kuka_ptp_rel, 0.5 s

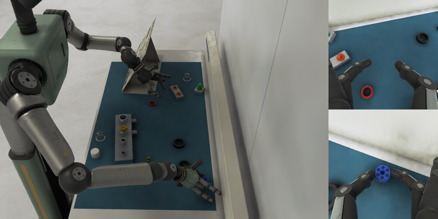R joints 45 44 -70 76 -18 -14 156, 716 -224 931, 67 33 -66, 45 -90 0, 27, tips 0 -24 145, 23 95 135, 0 21 146, -23 94 136. L joints -3 48 -8 127 -51 -44 164, 518 239 1044, 66 -24 -72, -34 -94 0, 46, tips 0 33 144, 23 -103 129, 0 -31 146, -23 -103 129. Torso joints 906. Base. Camera 583 -1103 2095, -3 75 -66, 100 2 -1

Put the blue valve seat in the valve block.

R: PTP_REL {A1 5.76, A2 5.73, A3 1.16, A4 13.75, A5 -14.04, A6 -2.37, A7 3.99}
R: GRIP(12.3)
R: SET_index({index_x 0.0, index_y -4.6, index_z 2.8})
R: SET_middle({middle_x 0.0, middle_y -1.1, middle_z -0.4})
R: SET_ring({ring_x 0.0, ring_y -4.5, ring_z 2.7})
L: PTP_REL {A1 -0.16, A2 -0.09, A3 -0.02, A4 -0.14, A5 0.31, A6 0.02, A7 -0.39}
L: GRIP(46.2)
SET_torso({t1 1.2})
